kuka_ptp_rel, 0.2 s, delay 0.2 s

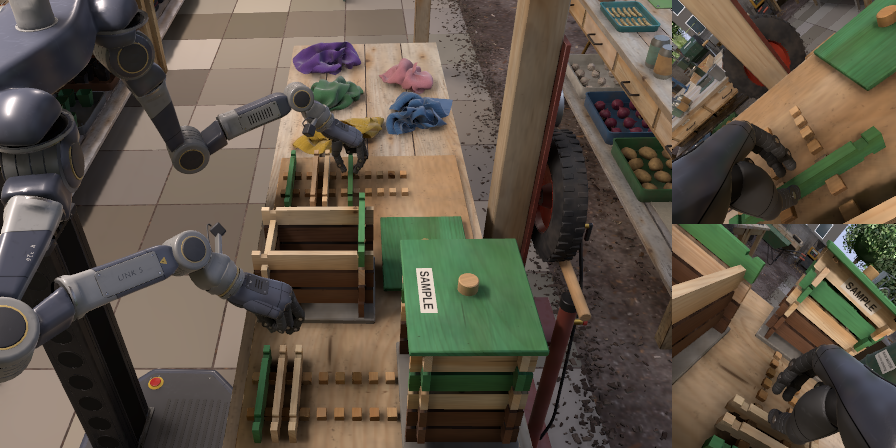R joints 81 71 -118 121 18 -52 65, 433 -247 148, 13 0 -99, 99 2 13, 15, tips 15 32 125, 24 62 125, 6 62 125, -10 40 66, -21 39 59. L joints 39 22 -15 80 22 -65 -25, 541 374 73, 5 0 -100, -100 -2 -5, 16, tips 16 -31 125, 24 -62 126, 7 -62 126, -10 -40 66, -22 -39 59. Torso joints 721. Base. Camera 597 -1029 1025, -5 77 -63, 100 4 -3

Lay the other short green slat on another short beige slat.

R: PTP_REL {A1 6.28, A2 -2.23, A3 -4.73, A4 -3.89, A5 -5.07, A6 7.16, A7 -0.79}
R: GRIP(15.2)
L: PTP_REL {A1 -0.03, A2 0.08, A3 -0.01, A4 -0.09, A5 -0.01, A6 0.00, A7 0.04}
L: GRIP(15.9)
